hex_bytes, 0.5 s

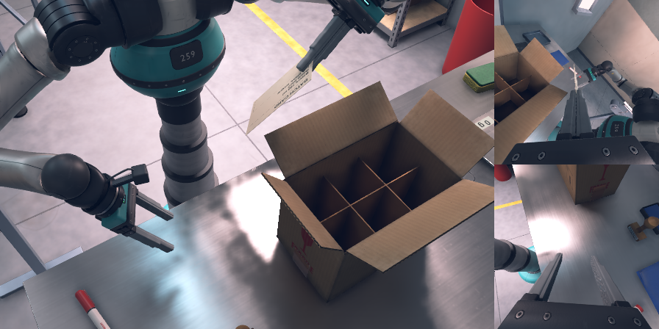R -146 760 434, 55 83 6, 11 1 -99, 56. L 97 484 574, -63 54 -55, -75 -61 25, 0. Camera 1754, 1 79 61, 100 -1 0

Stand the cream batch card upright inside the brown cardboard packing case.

8008008008008008004BDBCE806780B10674A37FF8
